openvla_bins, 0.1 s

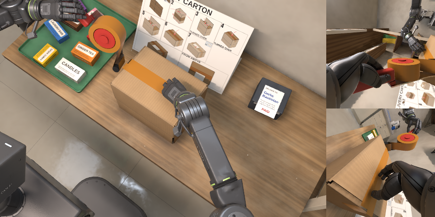R 43 -40 1041, 25 0 97, -76 -62 20, 41, tips 13 13 104, 18 68 105, 4 65 105, -11 66 102, -23 68 92. L -253 -285 996, 87 -2 49, -49 -13 86, 14, tips 23 -26 103, 16 -55 106, 4 -50 105, -10 -47 100, -24 -48 91. Base. Camera 1182, 0 -36 -93

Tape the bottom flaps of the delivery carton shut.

128 128 128 128 128 128 83 128 128 128 128 128 128 128 128 128 128 128 128 128 128 128 131 126 115 131 124 129 2 128 128 128 128 128 128 128 128 128 128 128 128 128 128 128 128 128 128
